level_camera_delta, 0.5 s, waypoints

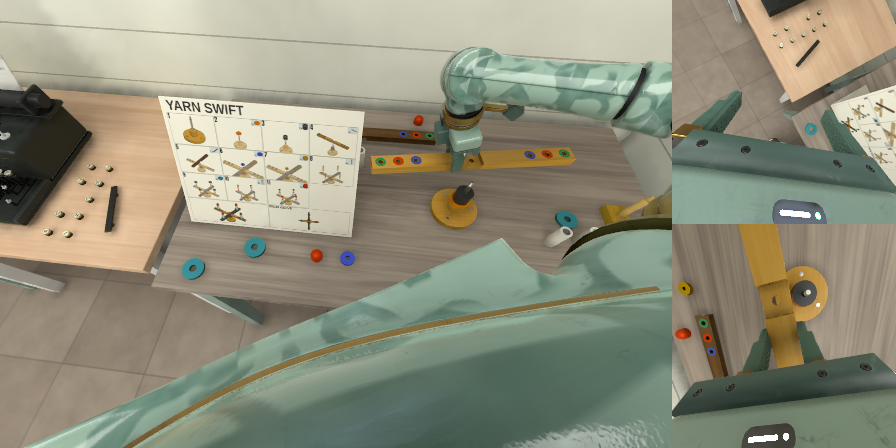R 265 479 416, 25 97 2, 6 0 -100, 35. L -501 304 134, -35 86 36, 73 1 69, 110. Base. Camera 637, 0 89 47, 100 0 0

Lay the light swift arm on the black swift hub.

R504510458500500501490 L500500500 B500500500
